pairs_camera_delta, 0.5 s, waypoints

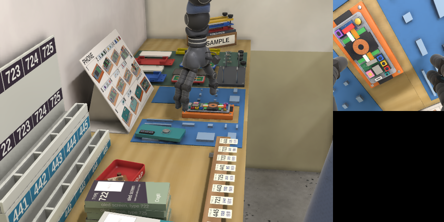R 105 -49 1507, 4 91 41, -70 32 -64, 138, tips 0 -81 177, 15 80 179, -15 80 179. Camera 657, -4 -91 -41

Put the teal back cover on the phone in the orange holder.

position x=-59 y=+40 z=-59 rotation rx=-0.2 ry=-11.3 rz=-5.0 grip=-32 thumb thumb_x=+0 thumb_y=+14 thumb_z=-1 index index_x=+0 index_y=-21 index_z=-1 middle middle_x=+0 middle_y=-21 middle_z=-1
